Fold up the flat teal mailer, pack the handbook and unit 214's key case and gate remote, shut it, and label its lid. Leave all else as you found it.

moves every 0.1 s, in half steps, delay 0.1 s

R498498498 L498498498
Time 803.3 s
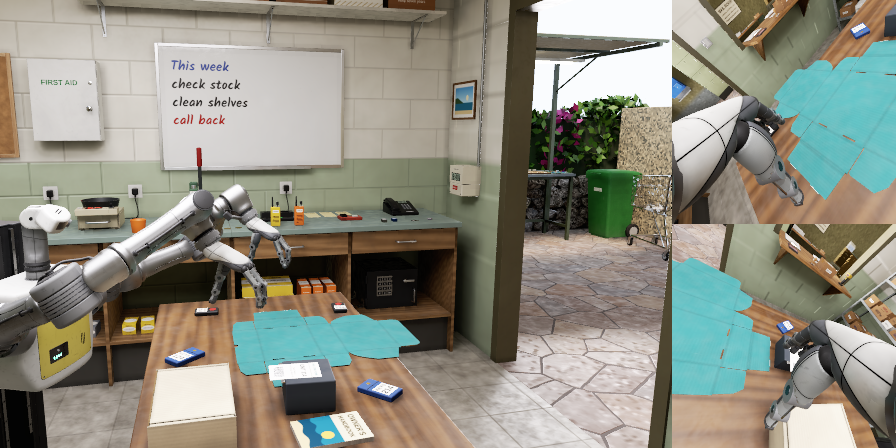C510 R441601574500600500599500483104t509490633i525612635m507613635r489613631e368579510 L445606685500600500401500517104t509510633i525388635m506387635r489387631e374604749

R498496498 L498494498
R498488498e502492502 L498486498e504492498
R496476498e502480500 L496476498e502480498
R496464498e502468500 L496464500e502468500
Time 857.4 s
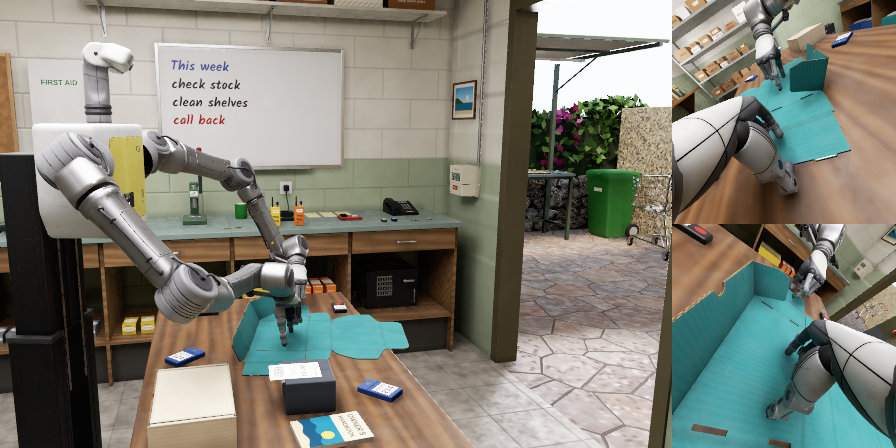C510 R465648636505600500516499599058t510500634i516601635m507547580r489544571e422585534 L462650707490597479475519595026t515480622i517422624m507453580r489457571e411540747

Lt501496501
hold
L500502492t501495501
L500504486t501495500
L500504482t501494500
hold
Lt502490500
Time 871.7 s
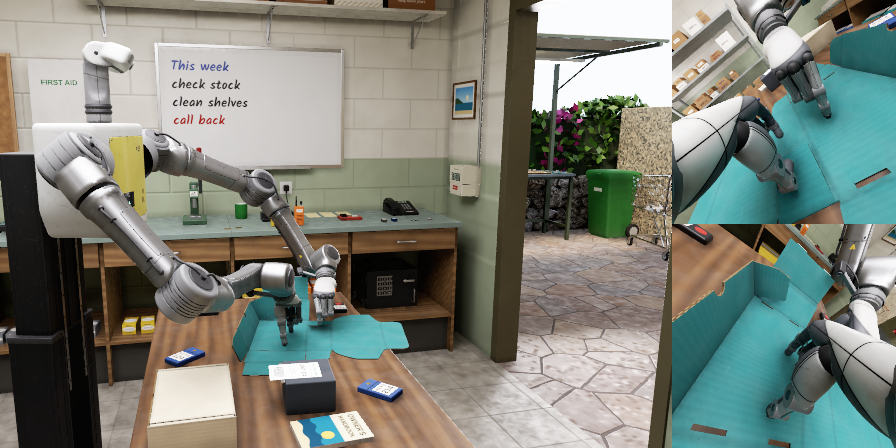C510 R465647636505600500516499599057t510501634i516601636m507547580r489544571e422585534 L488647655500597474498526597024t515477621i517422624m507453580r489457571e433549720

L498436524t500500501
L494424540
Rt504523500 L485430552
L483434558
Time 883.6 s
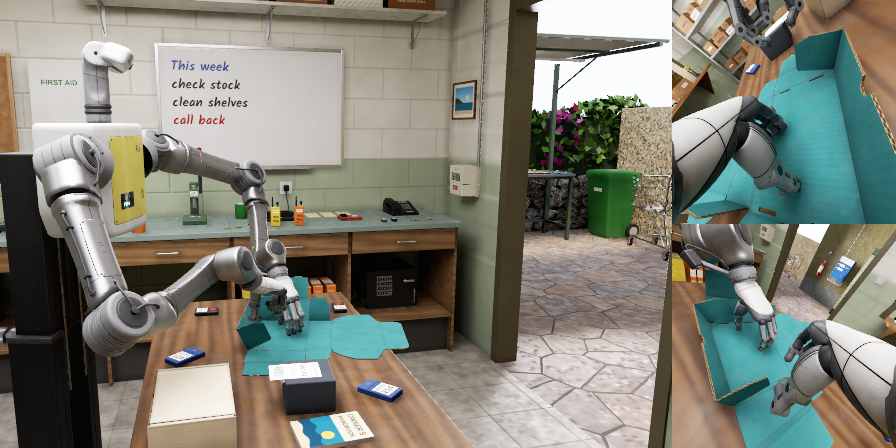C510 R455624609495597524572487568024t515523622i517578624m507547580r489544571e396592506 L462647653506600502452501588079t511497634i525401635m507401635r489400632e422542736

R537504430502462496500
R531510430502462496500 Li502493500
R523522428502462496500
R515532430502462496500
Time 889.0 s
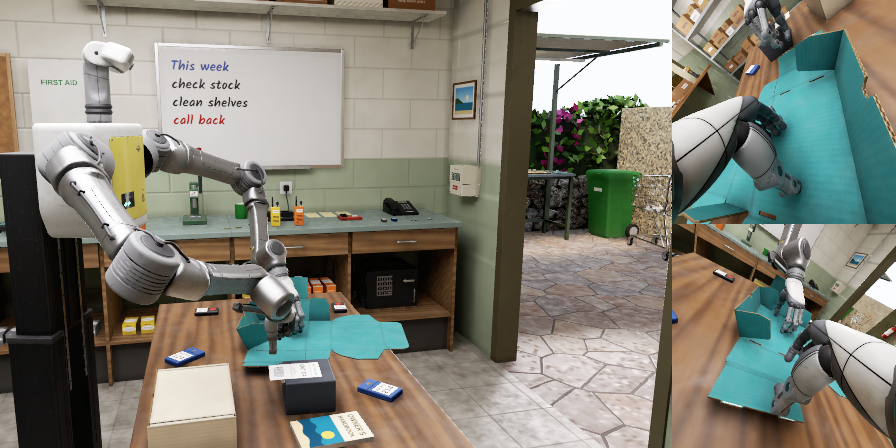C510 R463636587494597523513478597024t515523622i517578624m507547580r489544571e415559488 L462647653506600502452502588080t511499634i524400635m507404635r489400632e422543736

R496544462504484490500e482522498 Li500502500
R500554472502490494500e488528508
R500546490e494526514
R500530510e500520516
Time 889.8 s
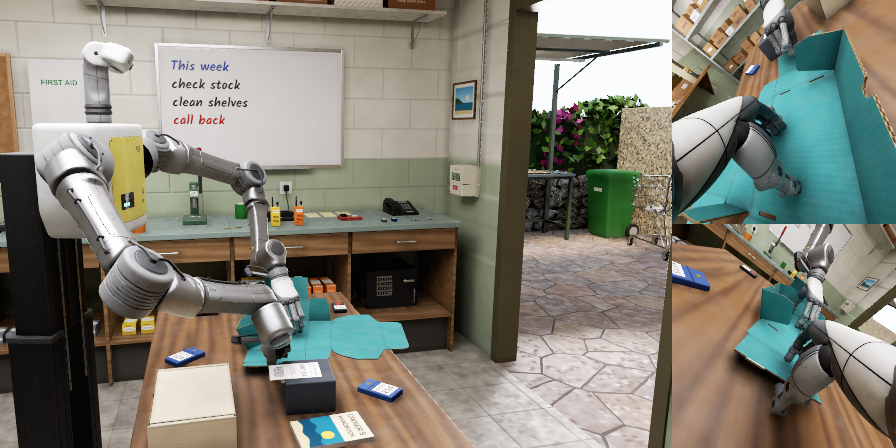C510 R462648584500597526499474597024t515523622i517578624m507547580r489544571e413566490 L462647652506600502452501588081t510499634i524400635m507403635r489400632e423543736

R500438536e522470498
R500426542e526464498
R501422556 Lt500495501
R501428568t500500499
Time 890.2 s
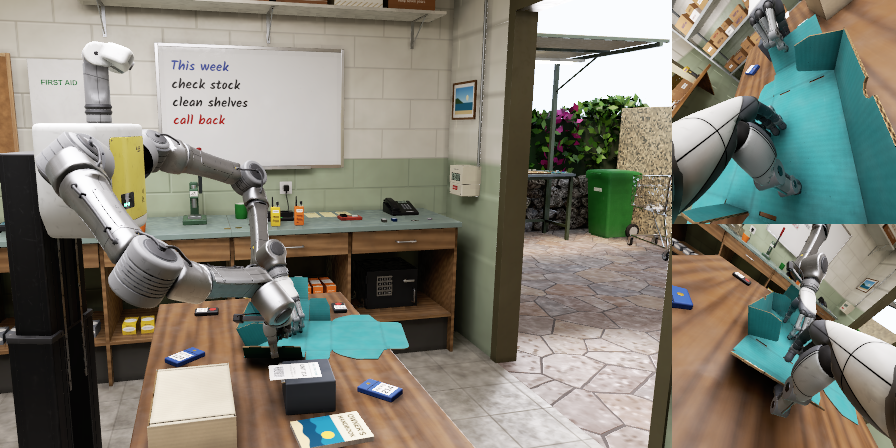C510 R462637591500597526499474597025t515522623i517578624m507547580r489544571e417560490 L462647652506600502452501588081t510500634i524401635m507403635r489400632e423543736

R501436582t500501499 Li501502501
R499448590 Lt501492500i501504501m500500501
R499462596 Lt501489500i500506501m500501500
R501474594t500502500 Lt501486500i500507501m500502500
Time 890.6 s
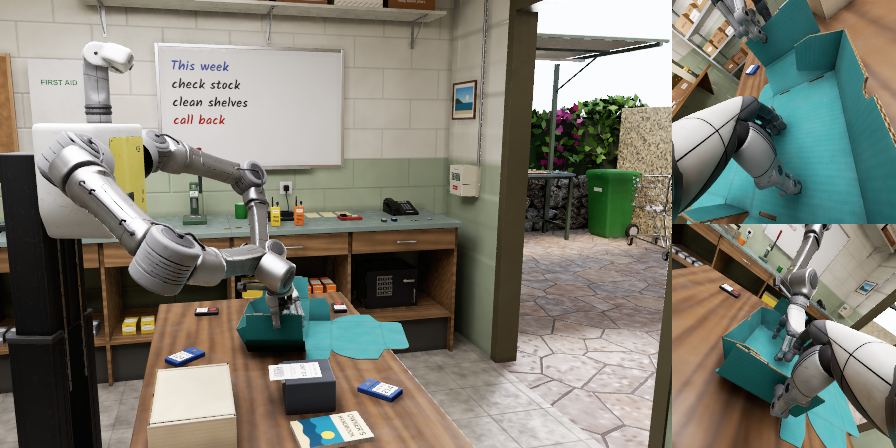C510 R461623607500597525499475597025t515522622i517578624m507547580r489544571e425557496 L462647652506600502452501588081t510499634i524401635m507403635r489400632e423542736

R501484574 Lt501488501i500506501m500501500
R501492556 Lt501491501i500505501
R501504548t501502500 Lt500493501i500504501m500500501
R500510540 Lt500494501
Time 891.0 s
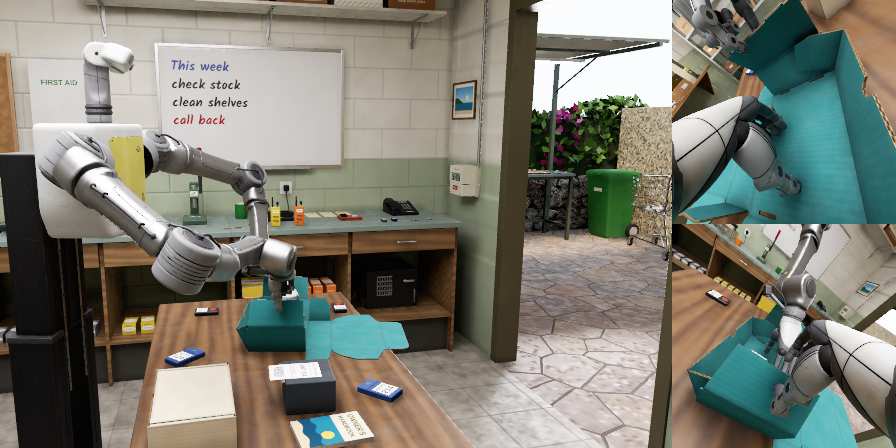C510 R461619623500597525499475597025t515522622i517578624m507547580r489544571e430561508 L462647653506600502452501588081t511499633i524400635m507403635r489400632e423543736

R500508524t500502500 Li500503500m500499500
Lt500495500
hold
Lt500496501i500502501
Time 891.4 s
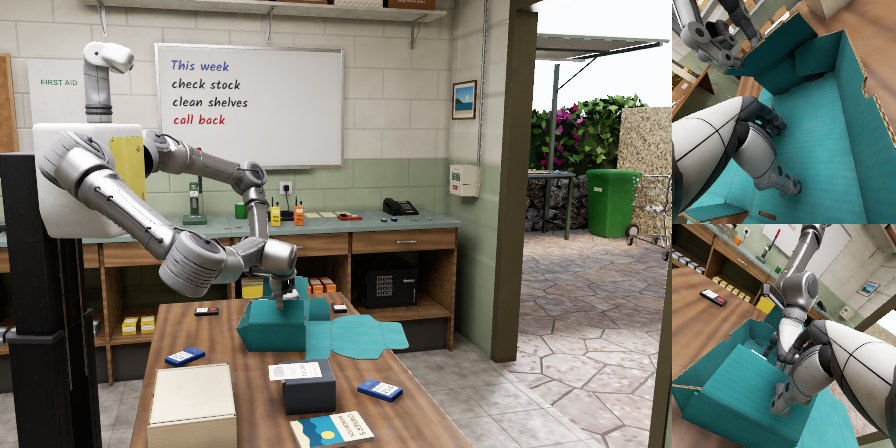C510 R461620629500597526499474597023t515523622i517578624m507547580r489544571e431563512 L462647653506600502452501588081t511499633i524400635m507403635r489400632e423542736

R502500484 Lt500496501
R507498446 Lm500498501
R517500412
R531512402t500499500 Lt500495500i500503500m500499500
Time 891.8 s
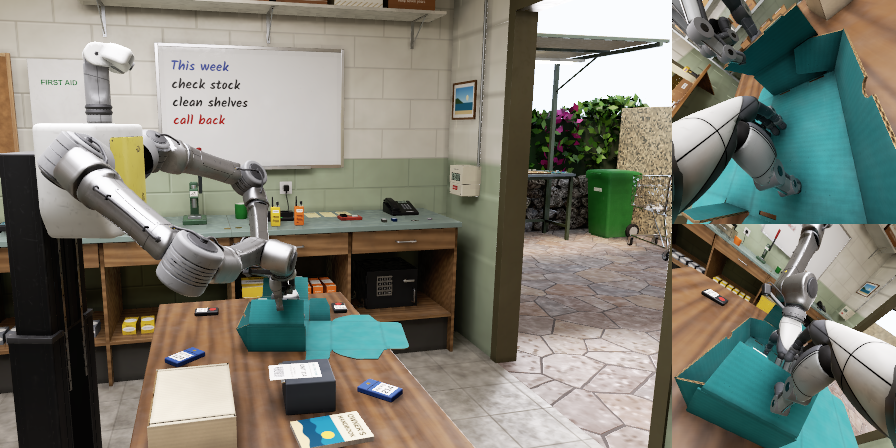C510 R462620624500597526499474597023t515524622i517578624m507547580r489544571e430562508 L462647653506600502452501588081t511499634i524400635m507403635r489400632e423542736

R547524410 Lt500493500i500504500m500500501
R561532423
R575530441 Lt500493501m500499500
R588528463 Lt500494501i500503501
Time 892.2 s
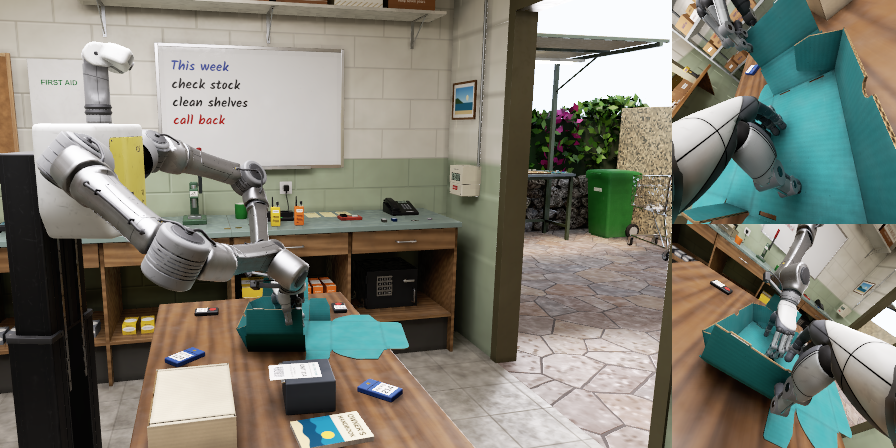C510 R471624605500596526499474596024t515523622i517578624m507547580r489544571e427557499 L462648652506600502452501588081t510499633i524400635m507403635r489400632e423543736

R586526481498504504500 Lt500495501
R562526493496514510500 Li501502501
R534526498492522516500e518496528 Lt500496501
R518526498490528518500
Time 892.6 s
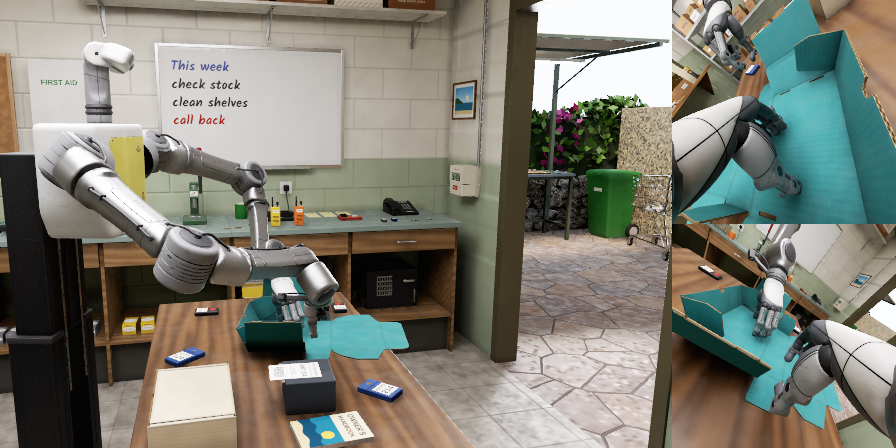C510 R487630600497597526504474597024t515523622i517578624m507547580r489544571e430560507 L462647652506600502452501588082t510499634i524401635m507403635r489400632e423542736

R510540498492524516500 Lt500496500
R506568502496514510500 Lt501493500i500504500
R504580504498506504500 Lt501489501i500506501m500501501
R500560504 Lt501491501i500505501
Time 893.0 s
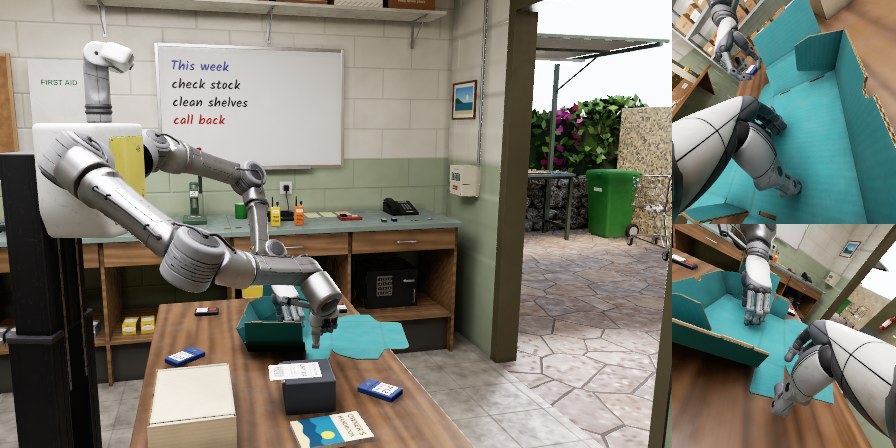C510 R490639600490597522521481596024t515523622i517578624m507547580r489544571e432562512 L462647652506600502452501588082t510499633i524400635m507402635r489400632e422543736

R500534502 Lt500493501i500504501
R500524500 Lm500500501
R500520502 Lt500495500i500503500
R500510506e504502510 Li500502500
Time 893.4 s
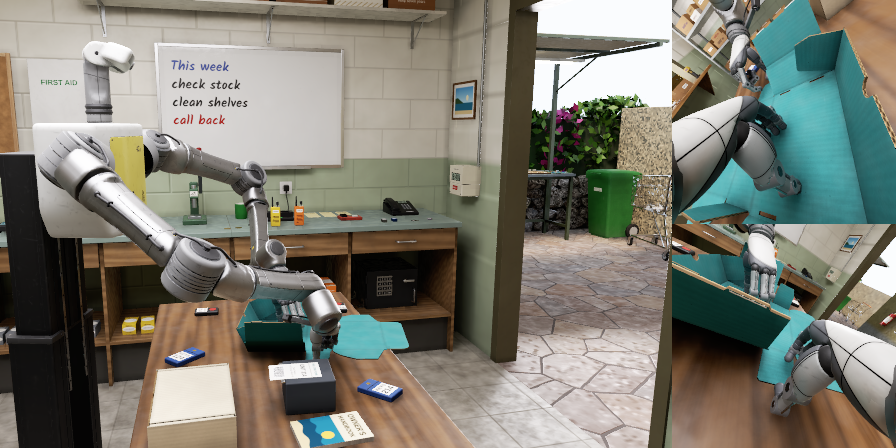C510 R490649600489597522522481596024t515523622i517578624m507547580r489544571e430568517 L462647652506600502452502588082t510499633i524400635m507402635r489400632e422543736

R500502512e508496508 Lm500499500
R500502514 Lt500496501
R500502512t500499501
hold
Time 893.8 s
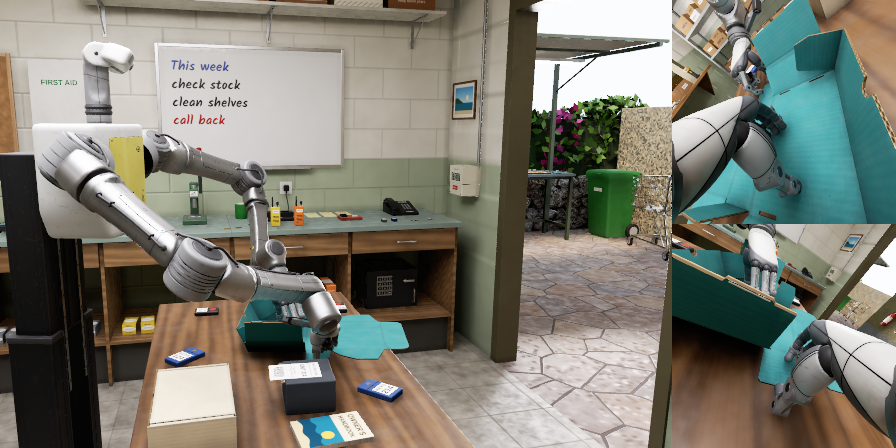C510 R490650602490597522522481596024t515523622i517578624m507547580r489544571e431567518 L462648653506600502452501588082t511499633i524400635m507402635r489400632e423543736

R500502504
hold
Rt500502501
R500502504
R500502510
hold
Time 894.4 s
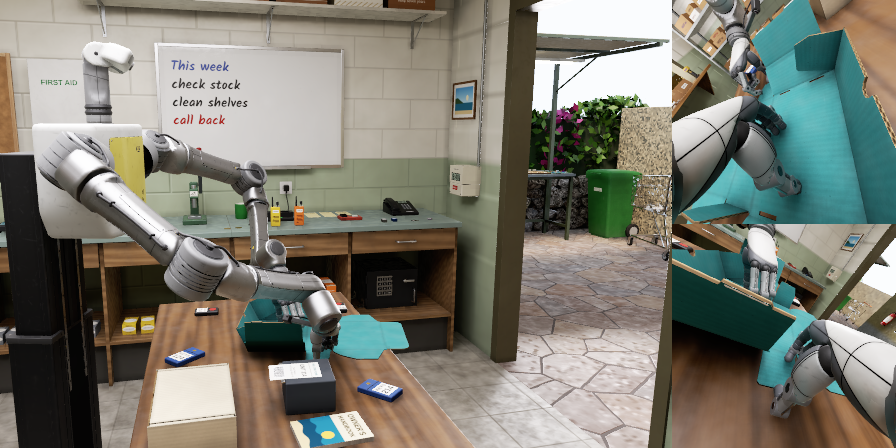C510 R490650603490597521522481596026t515521623i517578624m507547580r489544571e432567518 L462648652506600502452501588082t510499634i524400635m506402635r489400632e423542736

R498504510t501504500
R498502508
R498496508t501506500
R498490508t501507500
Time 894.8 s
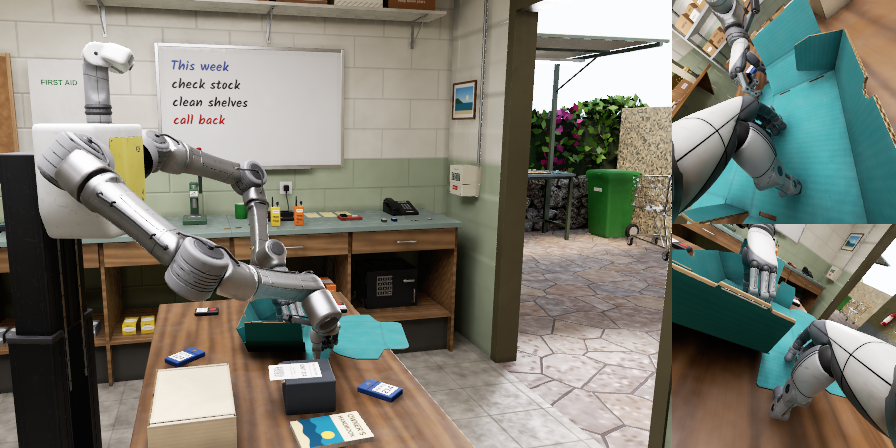C510 R490649603490597521522482596028t514519623i517578624m507547580r489544571e432567519 L462648652506600502452501588082t510500634i524401635m506403635r489400632e423542736

R498482510t502508499
R498474514t502510498
R498468516
R498466518t502512498
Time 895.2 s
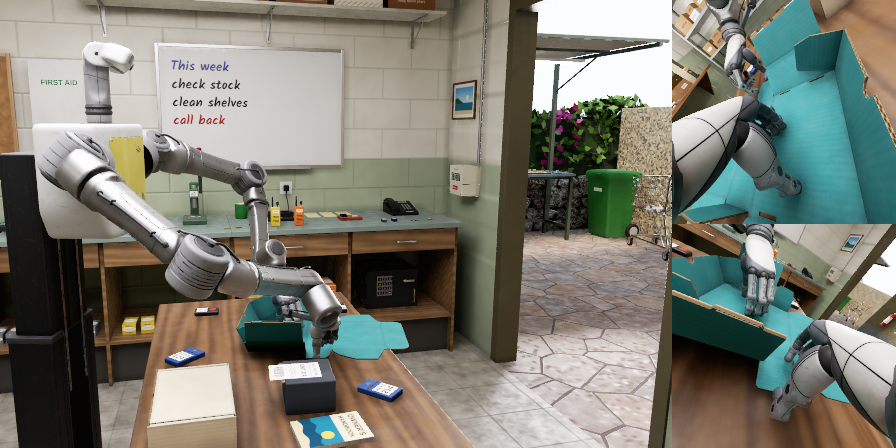C510 R490646604490597521522481596030t514517623i517578624m507547580r489544571e432565517 L462648652506600502452501588082t510500634i524401635m506403635r489400632e423542736

R498468520t503513497
R498468522t503514497
R498470524t503514497
R500478520t503513498
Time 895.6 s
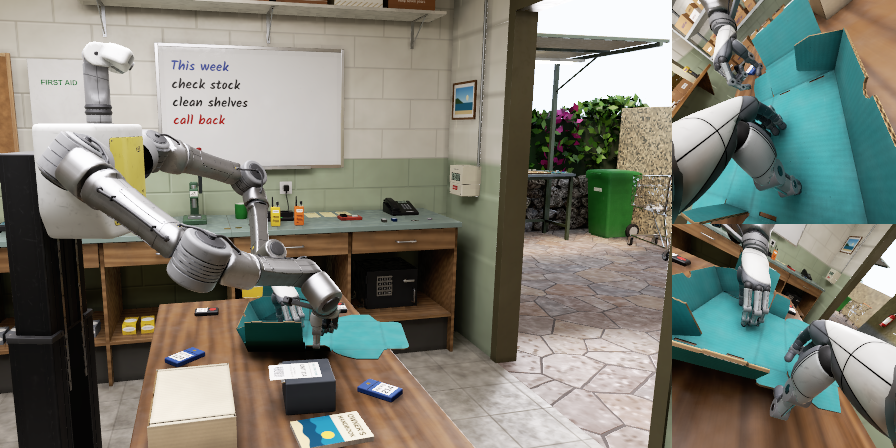C510 R490639606490597521522482596026t515521621i517578624m507547580r489544571e434562516 L462648652506600502452501588082t510500634i524401635m506403635r489400632e423543736

R500490514t502511499
Rt501508500
Rt501505501
Rt500503502
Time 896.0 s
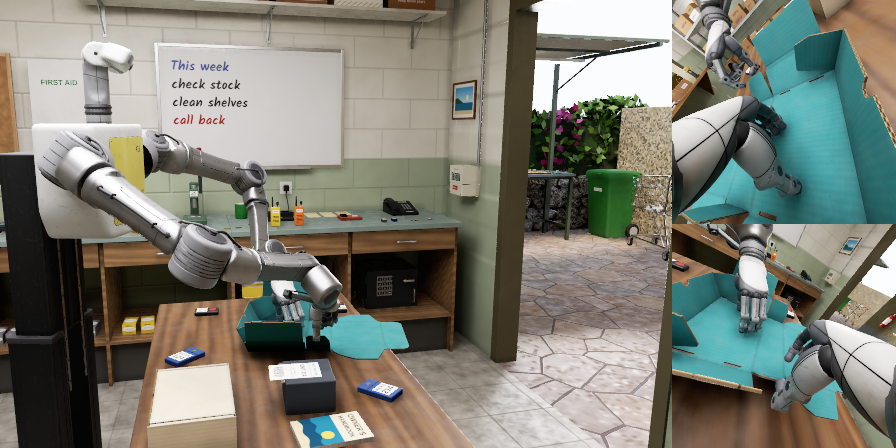C510 R489636608489597521522481596018t516529620i517578624m507547580r489544571e435560516 L462648652506600502452501588082t510499634i524400635m506403635r489400632e423542736

Rt500501503
R500504498502496498500t500500503
R498510486504488490500t500500502
R496516478506480484500t500500501
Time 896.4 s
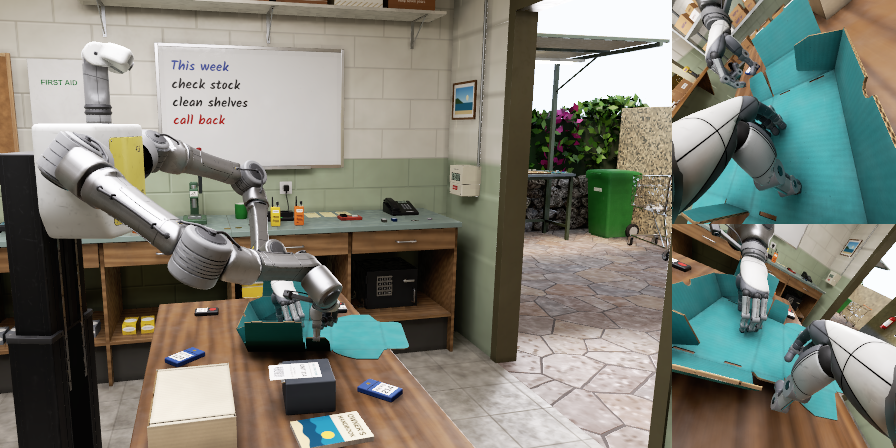C510 R489636607490597522520481596020t516527622i517578624m507547580r489544571e435560515 L462648652506600502452501588082t510499634i524400635m506403635r489400632e423542736

R496516472508474480500t500499501
R496520470508476482500t500497500
R496544470504486490500t500496499
R498558476502494496500
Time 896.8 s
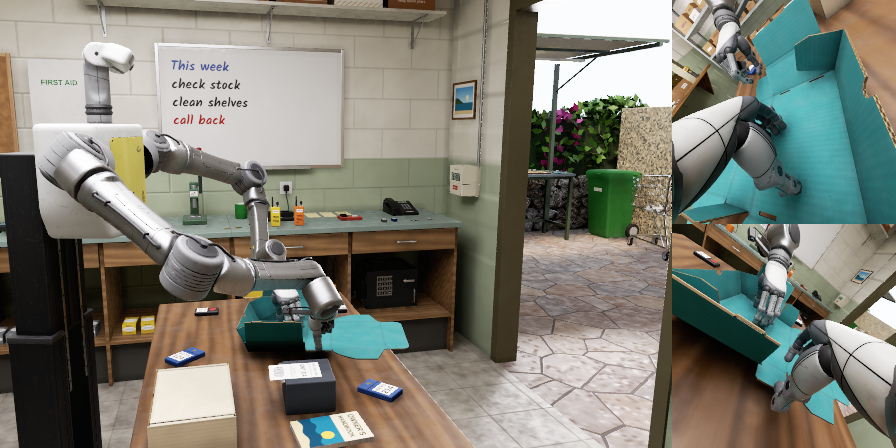C510 R489640601499597526501474597021t515525623i517578624m507547580r489544571e430565513 L462648652506600502452501588082t510499634i524400635m506402635r489400632e423542736

R500550490500498498500
R500530508t500499500
R500512526
R500500536e514496524
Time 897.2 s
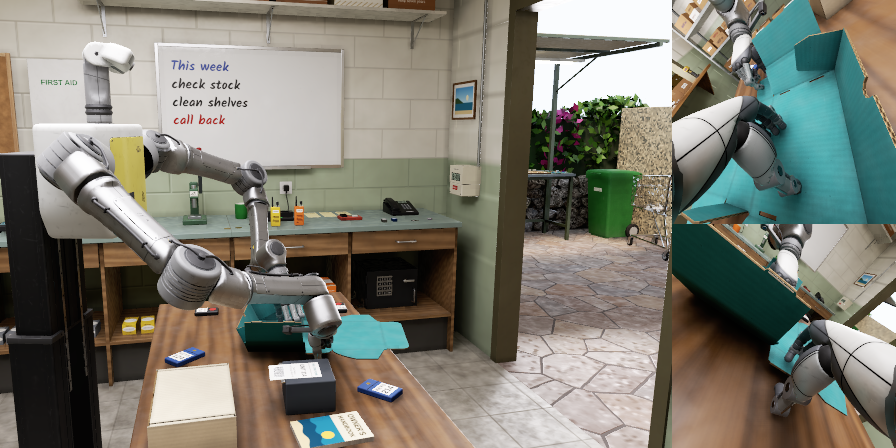C510 R489649600500596526499474596024t515523622i517578624m507547580r489544571e428571517 L462648652506600502452501588082t510499634i524400635m506402635r489400632e423542736

R500490534
R500478528
R498466530
R500458538
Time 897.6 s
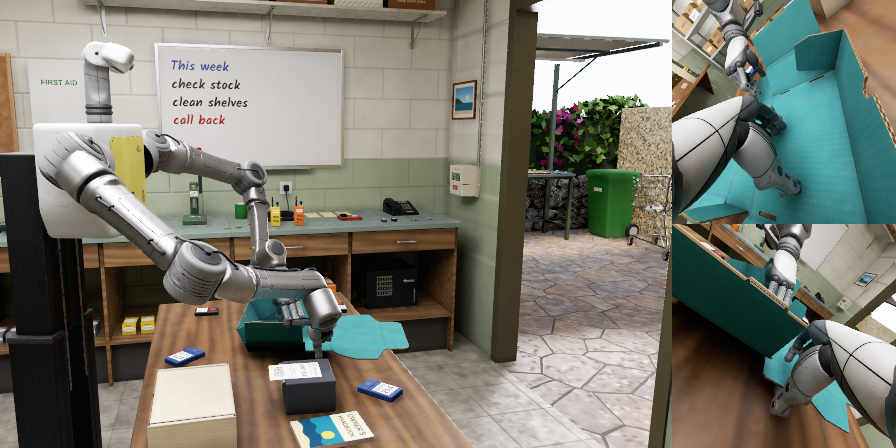C510 R489646607500597526499474597024t515523622i517578624m507547580r489544571e430570520 L462648652506600502452501588082t510499634i524400635m506402635r489400632e423542736

R501458550
R501470562
R501484570e522492546
R499498572e521498554
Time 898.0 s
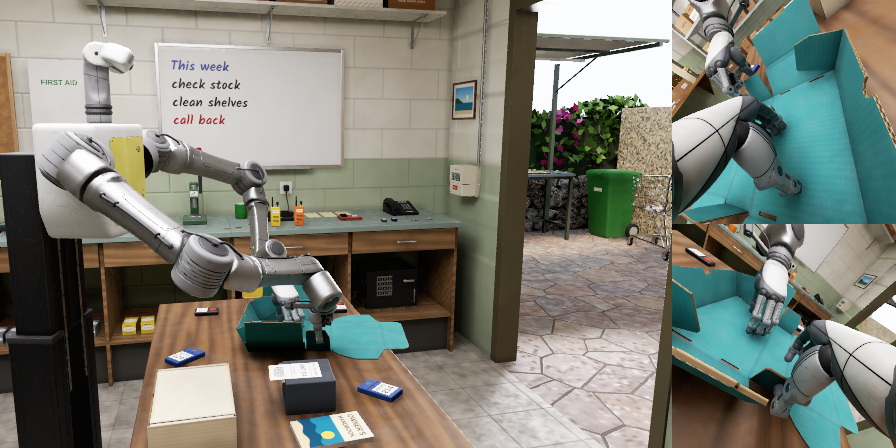C510 R489639618500597526499474597025t515522622i517578624m507547580r489544571e434566522 L462648652506600502452501588082t510499634i524400635m506403635r489400632e423542736

R501516570
R499532560t500502500
R498540546
R498538532
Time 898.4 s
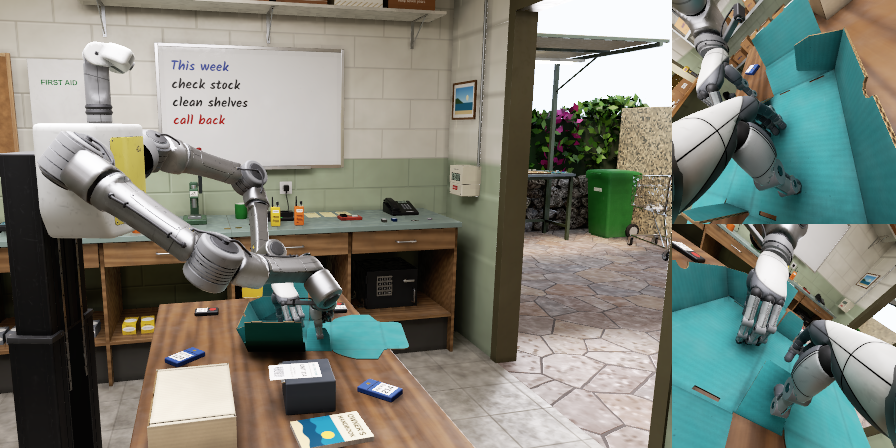C510 R489643631499597526499474597025t515522622i517578624m507547580r489544571e436568534 L462648652506600502452501588082t510499634i524400635m506402635r489400632e423542736

R500524516
R502494500496500500500
R500450482486500498500
R498420466478500498500e537422446
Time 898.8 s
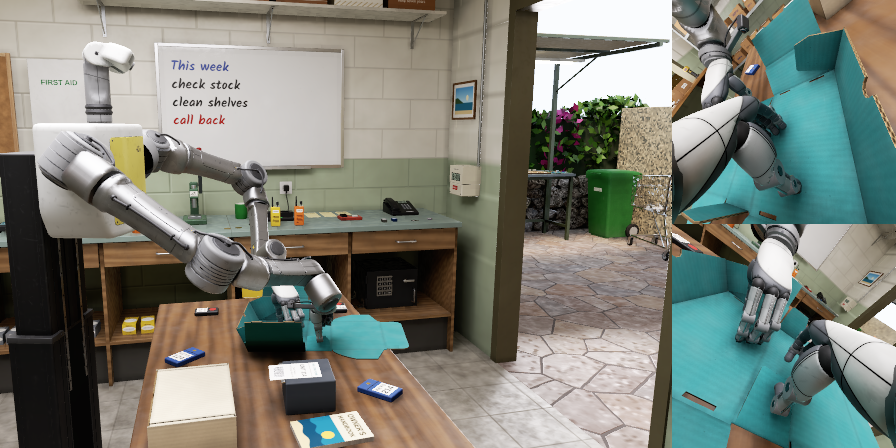C510 R488645634499597524499476597023t515524622i517578624m507547580r489544571e436570540 L462648652506600502452501588082t510499634i524400635m506402635r489400632e423542736

R491418446474500500500e535412436
R485430432474500502500t500499500e525418438
R483436424474500502500
R487444436478500502500
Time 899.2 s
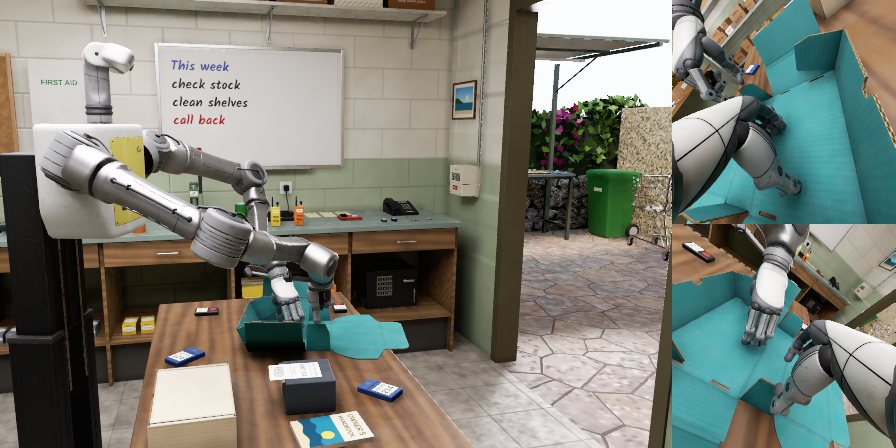C510 R487629621501600506499494600024t515523622i517578624m507547580r489544571e442553527 L462648653506600502452501588082t510499634i524400635m506402635r489400632e423542736

R494470464486498502500
R498492488
hold
hold
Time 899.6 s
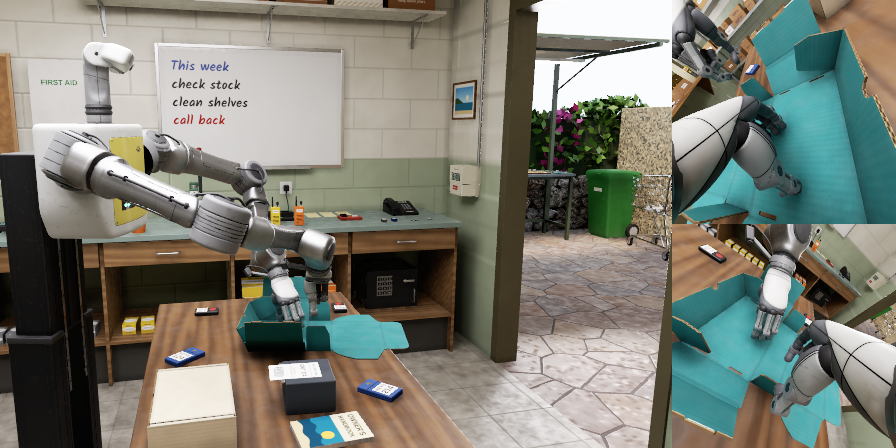C510 R485623614500600498499502600024t515523622i517578624m507547580r489544571e444545521 L462648652506600502452501588082t510499634i524400635m506402635r489400632e423542736

hold
hold
R500500502
R500500504
hold
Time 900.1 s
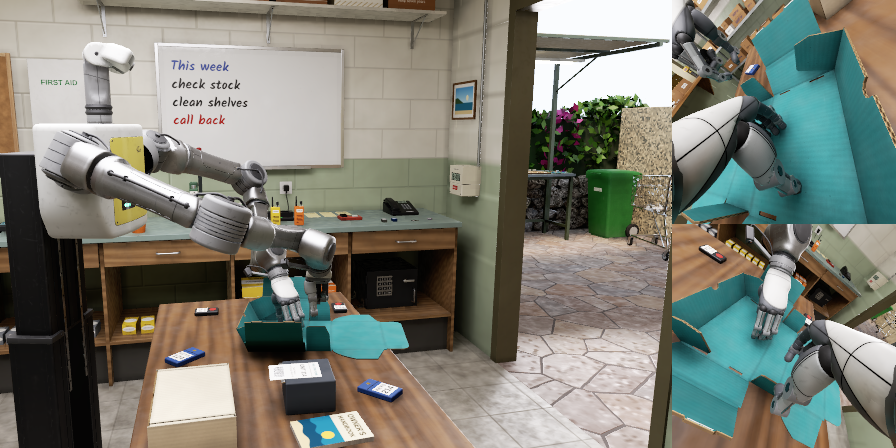C510 R485623614500600497499503600024t515523622i517578624m507547580r489544571e444545521 L462648652506600502452501588082t510499634i524400635m506402635r489400632e423542736

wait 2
Ri500501501
Rt499496505i500507506m500500508r500499503
Rt497485511i502519512m499509531r500497520
Rt495474511i505526510m499538549r498520549
Rt495474505i505522504m500555542r497557555
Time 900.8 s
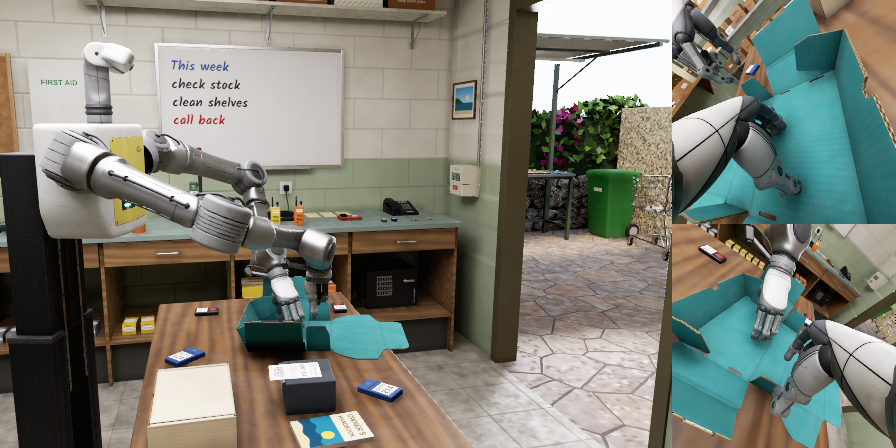C510 R485623615500600497499503600034t514518628i517588631m506547592r489541577e444545521 L462648652506600502452501588082t510499634i524400635m506402635r489400632e423542736

Rt497483500i504511500m501548522r498571536
Ri504506499m501528505r502545511
Rt499496499m501516501r502518499
Rr501507499
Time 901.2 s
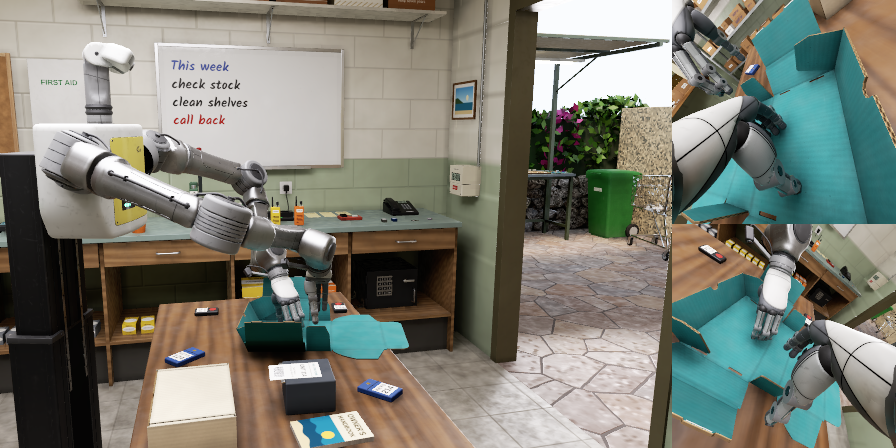C510 R485623615500600497499503600099t509492633i523610635m506603635r487606632e444545521 L462648652506600502452501588082t510499634i524400635m506402635r489400632e423542736

Rm500505500r500506499
Ri500501500
R500502500t501506501i500495501m500497500r500497500
R500508500t501509501i500491501m500493500r500492500
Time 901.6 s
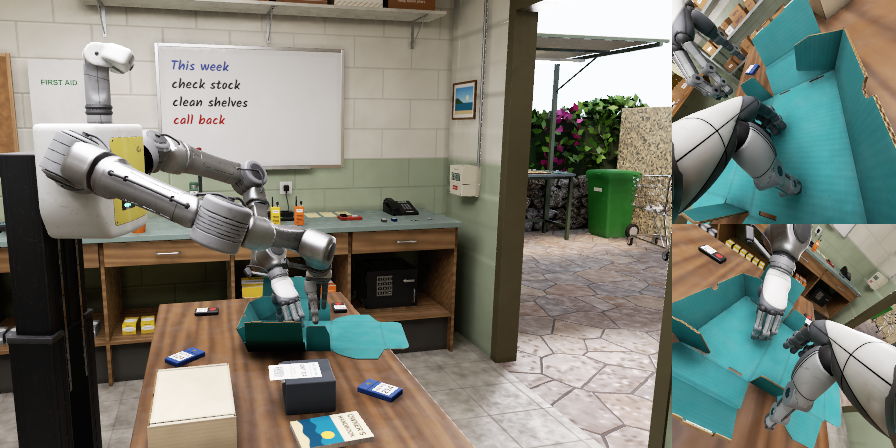C510 R485623615500600497499503600104t509490633i525612635m507613635r488613631e444545521 L462648652506600502452501588082t510499634i524400635m506402635r489400632e423542736

R500514500t502511501i500488500m500490500r500489500
R500516500t502511500i500490499m500489500r500489500
R500516500t502511500i500490500m500489500r500490500
R500516500t502510500i500490500m500489500r500490500
